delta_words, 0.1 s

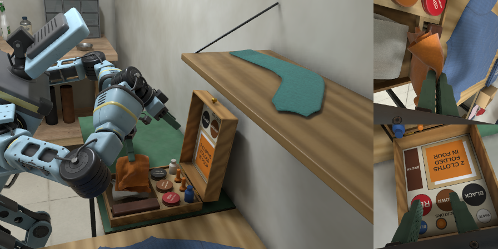R -11 513 1051, 67 70 24, -34 1 94, 40. L -144 642 1028, 25 71 -66, 24 -71 -67, 4. Base. Camera 799, 3 44 90, 100 -6 0

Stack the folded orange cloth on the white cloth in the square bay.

L right 1 down 6 near 1 tipnear 1 open 1
